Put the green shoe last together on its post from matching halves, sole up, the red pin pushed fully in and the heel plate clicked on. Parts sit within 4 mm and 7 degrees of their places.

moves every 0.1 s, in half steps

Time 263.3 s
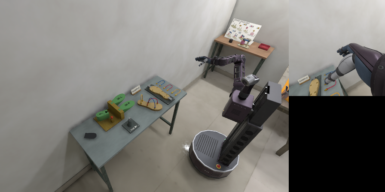C544 R631704570410544495490490599081t513490603i518589604m503590605r489590602l476588586e731702579

R500500498
hold
Ri501500500r500491501l500498501
Rm501500500r500464495l502480506
Ri502500500m502500500r502447473l505455497
Rr502458456l506449473
Rr502481463l503469461
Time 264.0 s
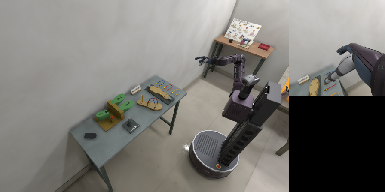C544 R631704570410544495490490599081t513490603i520589604m505590605r491536576l481542582e731702579

Rl501491471
Rl500500487
Rr500501496l501500495
R500498498
R500492498r500500498e500494500
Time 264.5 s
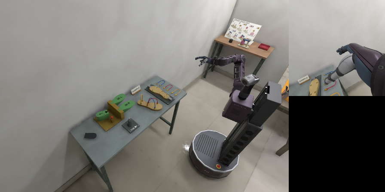C544 R631704570410544495490490599081t513489603i520589604m505590605r491534556l482532550e731702579

R499484496e500486500
R499478496e500478500
R499472496e500472502
R500466498e502466501
R500458498e502460501
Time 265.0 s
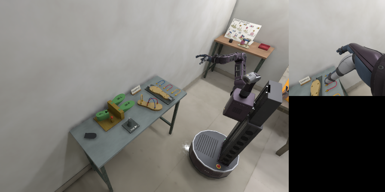C544 R631698570410544495490490599081t513489603i520589604m505590605r492533556l482532550e731696579

R500452498e502456500
R500446498e500454498
R500446498e500454498
R500448498e500454500
R500450498e500452500
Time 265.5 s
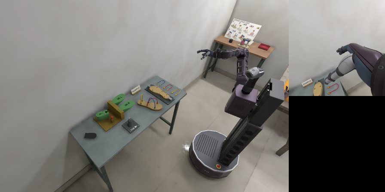C544 R631685570410544495490490599081t513489603i520589604m505590605r492533556l482532550e731685579

R498452499e500454500
R498454499e500456500
R499456496e500458502
R499456496e500456502
R500454498e502454501
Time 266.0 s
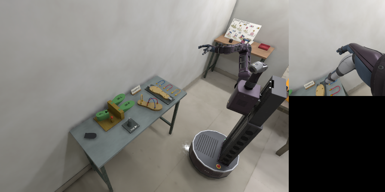C544 R631674570410544495490490599081t513489603i520589604m505590605r492533556l482532550e731674579

R500450498e502452500
R500452498e502454500
R499456496e500458502
R500454498e500456502
R500454498e500454502
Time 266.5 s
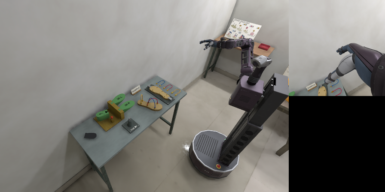C544 R631663570410544495490490599081t513489603i520589604m505590605r492533556l482532550e731662579

R500450498e502452500
R499452496e502454500
R499454496e500456500
R499456496e500456502
R500452498e500454502
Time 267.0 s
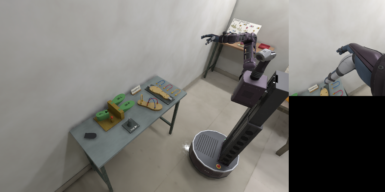C544 R631651570410544495490490599081t513489603i520589604m505590605r492533556l482532550e731651579

R500450498e502452500
R500452498e502454500
R499456496e500456500
R497454497e500456500
R498454499e500456500
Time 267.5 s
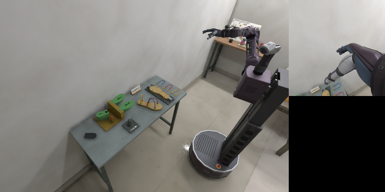C544 R631640570410544495490490599081t513489603i520589604m505590605r492533556l482532550e731639579

R500456498e500458502
R500456498e502456501
R500454498e502456501
R499452496e500454500
R499454496e500456502
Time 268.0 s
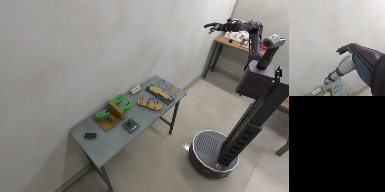C544 R631629570410544495490490599081t513489603i520589604m505590605r492533556l482532550e731628579

R499452496e500454500
R500454498e502456501
R500452498e502454500
R499454496e502456501
R499454496e500456502
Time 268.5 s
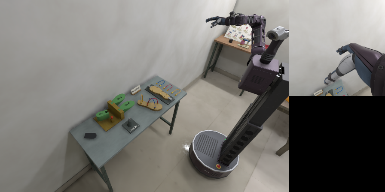C544 R631617570410544495490490599081t513489603i520589604m505590605r492533556l482532550e731617579

R499454496e500456502
R498454499e502454501
R500458498e502456501
R499464496e503458503
R499470496e501466504
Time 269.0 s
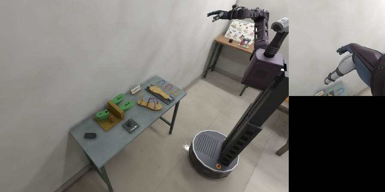C544 R631607570410544495490490599081t513489603i520589604m505590605r492533556l482532550e731605579

R499480496e500478502
R500486498e502488500
hold
hold
hold
hold
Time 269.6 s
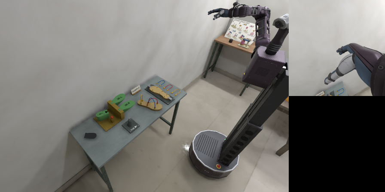C544 R632604570410544495490490599081t513489603i520589604m505590605r492533556l482532550e731602579

B503502503
B509505508
B515509514
B522513520
B528517527
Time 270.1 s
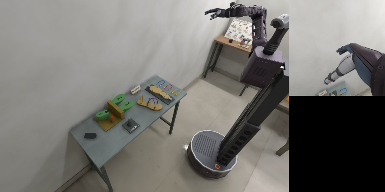C544 R622604567411544492486490598081t513489603i520589604m505590605r492533556l482532550e720602579

B533520531
B538524536
B543527541
B547530546
R491500496 B550532548
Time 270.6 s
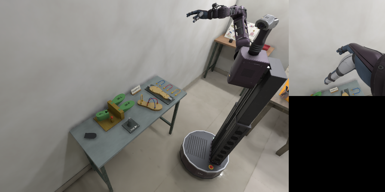C544 R584604552413544479472490595081t513489603i520589604m505590605r492533556l482532550e680602578

B554535551
B557537555
B558539557
B560540559
B561540559
